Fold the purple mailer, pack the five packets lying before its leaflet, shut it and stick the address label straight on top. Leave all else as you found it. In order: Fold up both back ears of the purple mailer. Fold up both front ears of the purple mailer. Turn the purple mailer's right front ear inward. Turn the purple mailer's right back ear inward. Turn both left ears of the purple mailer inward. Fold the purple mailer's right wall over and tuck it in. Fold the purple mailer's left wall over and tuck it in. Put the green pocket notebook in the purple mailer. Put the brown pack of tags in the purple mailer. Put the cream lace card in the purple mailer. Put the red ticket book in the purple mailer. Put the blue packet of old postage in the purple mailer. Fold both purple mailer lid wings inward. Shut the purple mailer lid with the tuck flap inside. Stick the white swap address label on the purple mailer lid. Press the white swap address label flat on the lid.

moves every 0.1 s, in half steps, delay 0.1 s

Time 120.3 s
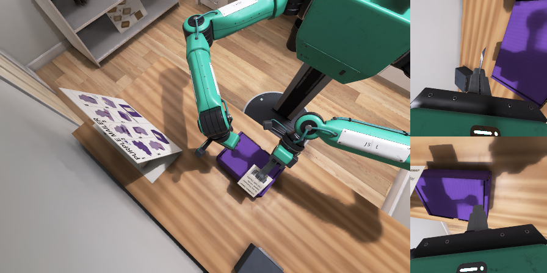C569 R526670300530595497419527553000e498623395 L548655274450569447547572550000e654591263

R501498492496482498500 L490524584
R505500488496482498500 L497544558
R519504479 L510548536
R532506470498496501500 L520542527
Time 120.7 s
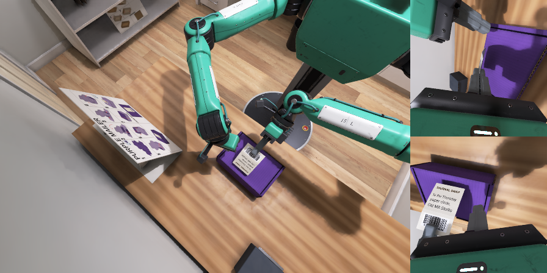C569 R526670298532595498413530540000e499624393 L545660292451569447548572550000e642593267

R540506466 L527536522
R540508466 L522536520
R538510465 L516536515e492522499
R535514467 L512536514e492520499
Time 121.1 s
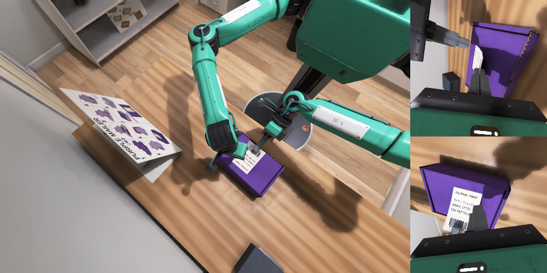C569 R533672291531595498413529539000e503625385 L550668297450569447548572550000e640598267

R529524475 L511530509e494518500
R520534483 L509524508
R510532494 L505514506
R503524500
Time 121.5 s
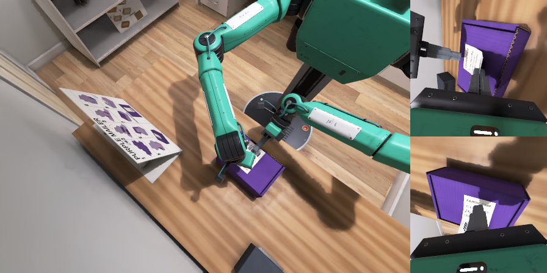C569 R539677285531595498413529539000e507627379 L552675299450569447548572550000e638602267

R500518503
R501516502
R501510502
hold
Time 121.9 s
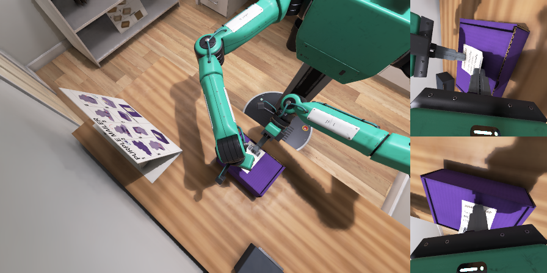C569 R539681285531595498413530539000e508629379 L552676299450569447548572550000e638602267

hold
L503498503500500500512
L506496508
L514488514
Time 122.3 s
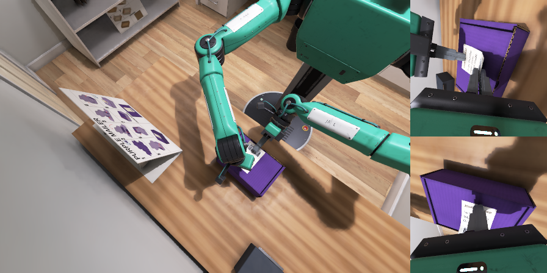C569 R539681285531595498413530539000e508629379 L552676300450569447548572550012e638602267

L521482522
L525480523
R501506502 L521482522
R501492502 L497486497
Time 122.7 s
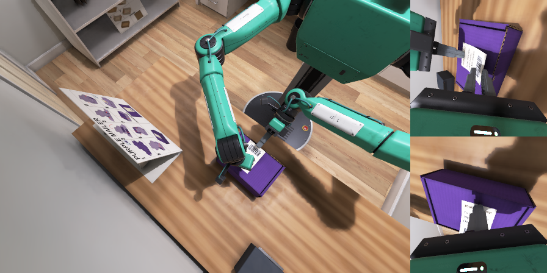C569 R539681285531595498413530539000e508629379 L556673304450569447548572550012e638601267

R501478504 L468492472502500499488e503490500
R495482510 L446506462
R487496516 L436518465
R489514515 L440528470
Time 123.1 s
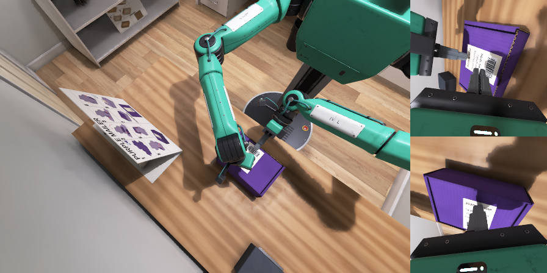C569 R539679286531595498413529539000e507628380 L550672299451570448548572551000e638600268

R497522505 L452530475
R501516502 L473530484
L492526494500502503500
L511516509e496510501
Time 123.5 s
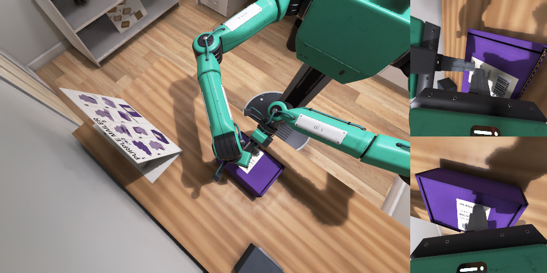C569 R537681287531595498413530539000e506629382 L540679294451570448548572551000e634605269

L524506522500500500500e498498501
R503508500 L533508532
L537508537
L539508540
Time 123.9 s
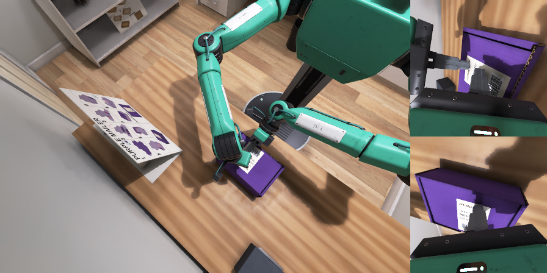C569 R537681287531595498413530539000e506630381 L543680297450568447547573550000e634606269

L537508537
L525508526
hold
hold
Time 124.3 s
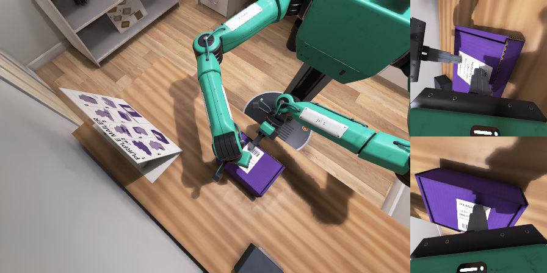C569 R537681287531595498413530539000e506629381 L548680302450568447547573550000e633606269

hold
R503492500 L500492500
R506478498 L494482490
R518478487 L491480465
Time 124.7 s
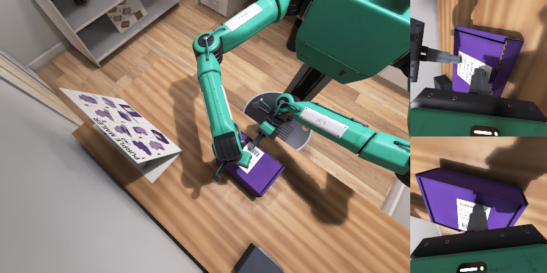C569 R537680287531595498413529539000e506629381 L548680302450569448548572550000e634606269

R530490474 L497488447e531488484
R538500468 L501496436e537488482
R535506467 L498500439
R521514482 L496510461
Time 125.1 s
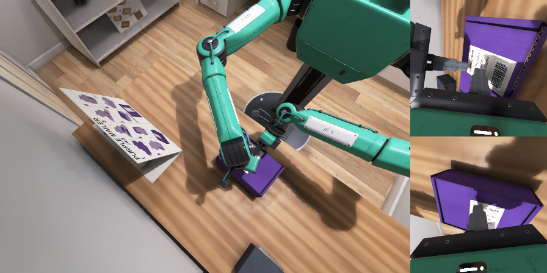C569 R543679282531595498413529539000e510628376 L547678291451569448548572550000e639603267

R507520496 L498516486
R500516503 L510514512
L522504526
L531506534
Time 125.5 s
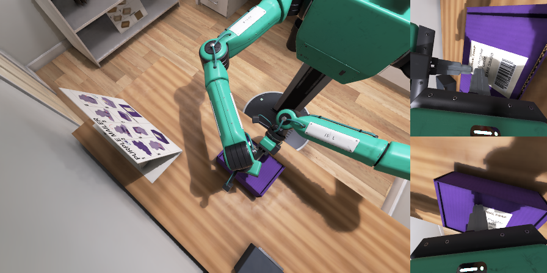C569 R545681280531595498413530539000e512629374 L547680288450569447547572550000e642605265

L533506535
L534506537
L533506535e498502501
Re503502497 L522504523e496498501
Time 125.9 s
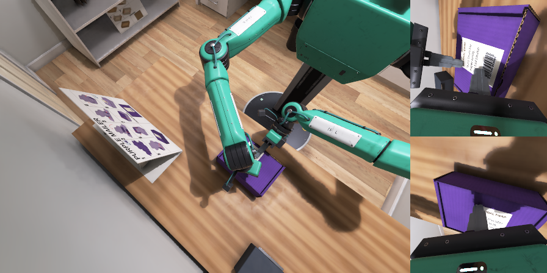C569 R545681280531595498413530539000e512629374 L554680295450568447547573550000e642606265

L510504512
hold
hold
L504484505
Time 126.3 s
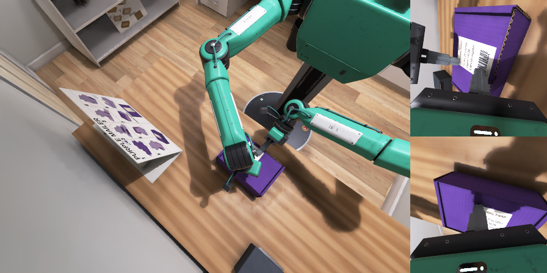C569 R545681280531595498413530539000e512629374 L555680297450569447547573550000e642605265

R500504503 L507466502502500499540
R501486504 L525456484500500500540
R496466508500500500540 L547462465500500500540
R481458530500500500540 L560464457500500500526e580470477
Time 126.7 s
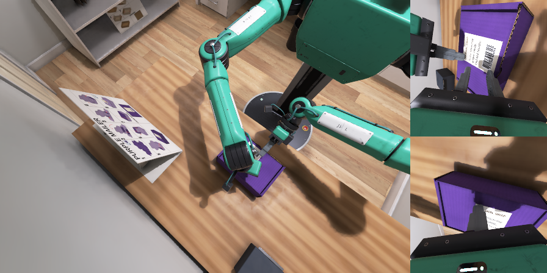C569 R544680280531595498413530539000e512629374 L559674294450569448548572550045e645602264

R460464555500500500540 L563464457e587468479
R446470569500500500540 L562464458e589476482
R442470570500500500520 L559466458e592480485
R445470568 L559468455e592482490
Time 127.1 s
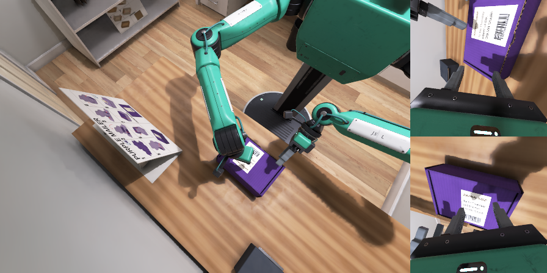C569 R535672291531595498413529539060e505625383 L572667285450569448548572550060e664596259

R446470567 L562468455
R448470568502500499500 L560466457
R446472569 L556468461
R445472568 L536480477
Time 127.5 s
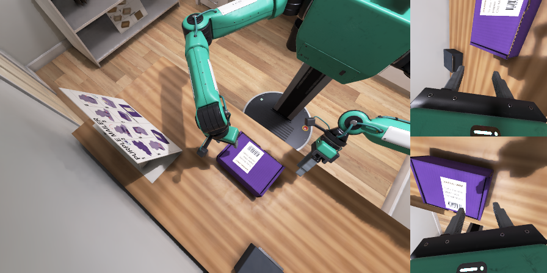C569 R524666305531595498413530539060e497623398 L585660275450569448548572550060e685592258

R449472564
R468484540 L500500500
R489494515
hold
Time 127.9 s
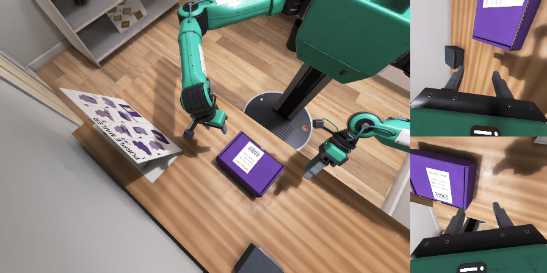C569 R515662316531595498413530539060e492621410 L588658273450569448548572550060e692592259

R503498500
hold
hold
hold
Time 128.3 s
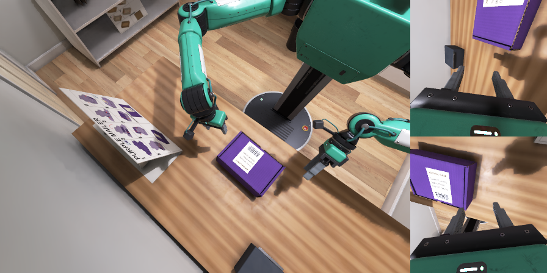C569 R515662315531595498413530539060e492621410 L588658273450569448548572550060e692592259

hold
hold
hold
hold
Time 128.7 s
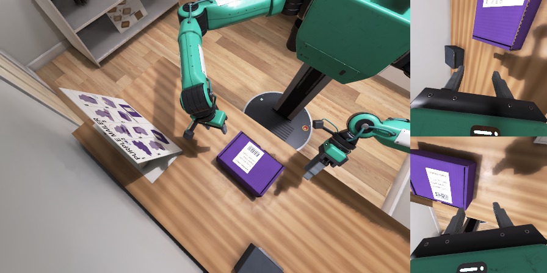C569 R515662316531595498413530539060e492621410 L588658273450569448548572550060e692592259

hold
hold
hold
hold
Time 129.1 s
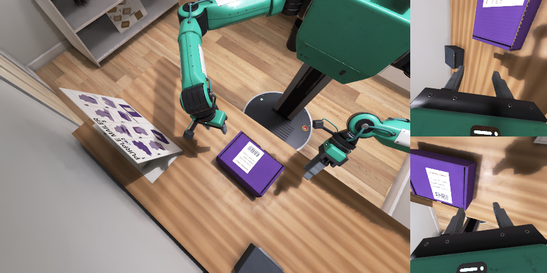C569 R515662316531595498413530539060e492621410 L588658273450569448548572550060e692592259

done
